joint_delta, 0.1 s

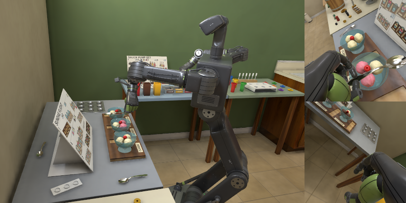R joints 75 127 -82 129 120 -52 -44, 239 -424 235, 0 0 -100, 81 58 0, 29, tips 15 16 125, 15 77 126, 6 43 74, -10 40 66, -22 39 59. L joints 93 6 -116 76 -85 105 16, 472 113 127, 19 13 -97, 55 -84 0, 0, tips 18 -35 106, 20 -55 108, 7 -45 63, -10 -43 56, -22 -41 51. Torso joints 466. Base. Camera -25 1255 722, 26 -89 -38, -95 -31 8

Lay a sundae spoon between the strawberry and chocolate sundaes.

R497498491501496510497499t500500500i500501500m500500499r500500500l500500500 L449425536403477523499499t501493496i501506496m500500500r500500500l501500500 T505 B500500500
